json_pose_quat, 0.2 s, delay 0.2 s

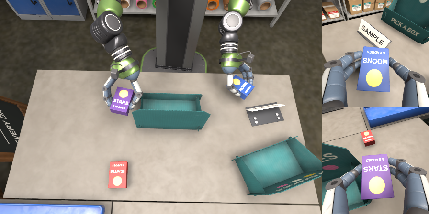R 520 -163 932, 72 -9 -68, -12 -99 -1, 53, tips 0 -35 145, 12 35 146, -12 35 146. L 374 266 859, 51 57 -64, 81 -58 13, 53, tips 0 35 145, 12 -35 146, -12 -35 146. Base. Camera 787 -6 1596, -37 -3 -93, -11 99 1
{"right": {"position": [0.520, -0.163, 0.932], "rotation": [0.022, 0.916, -0.059, 0.397], "gripper": 0.053, "thumb": [0.000, -0.035, 0.145], "index": [0.012, 0.035, 0.146], "middle": [-0.012, 0.035, 0.146]}, "left": {"position": [0.374, 0.266, 0.859], "rotation": [0.140, -0.792, -0.438, -0.402], "gripper": 0.053, "thumb": [0.000, 0.035, 0.145], "index": [0.012, -0.035, 0.146], "middle": [-0.012, -0.035, 0.146]}, "base": [0.000, 0.000, 0.000]}

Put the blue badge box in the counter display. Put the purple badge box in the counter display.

{"right": {"position": [0.488, -0.058, 0.937], "rotation": [-0.008, 0.918, -0.004, 0.397], "gripper": 0.038, "thumb": [0.000, -0.026, 0.144], "index": [0.012, 0.028, 0.145], "middle": [-0.012, 0.028, 0.145]}, "left": {"position": [0.390, 0.242, 0.875], "rotation": [0.087, -0.838, -0.326, -0.428], "gripper": 0.038, "thumb": [0.000, 0.027, 0.144], "index": [0.012, -0.028, 0.145], "middle": [-0.012, -0.027, 0.145]}}
